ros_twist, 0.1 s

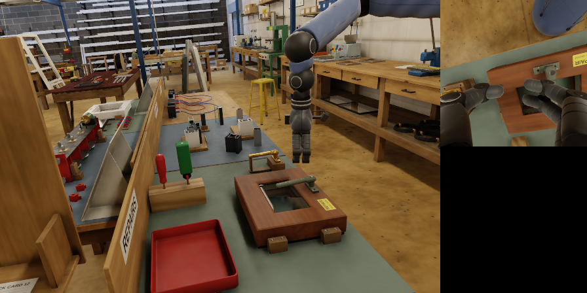R 595 -386 75, 2 -6 -100, -4 100 -6, 34, tips 0 -29 159, 15 28 160, -15 28 160. Base. Camera 615 600 494, 23 -91 -35, -97 -22 -9

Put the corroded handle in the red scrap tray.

twist: {linear: {x: -0.076, y: 0.181, z: 0.015}, angular: {x: 0.05, y: 0.06, z: 0.71}}
gripper: {position: 0.034}
thumb: {thumb_x: 0.000, thumb_y: 0.000, thumb_z: 0.000}
index: {index_x: 0.000, index_y: 0.000, index_z: 0.000}
middle: {middle_x: 0.000, middle_y: 0.000, middle_z: 0.000}
cmd_vel: {linear: {x: 0.000, y: 0.000}, angular: {z: 0.00}}
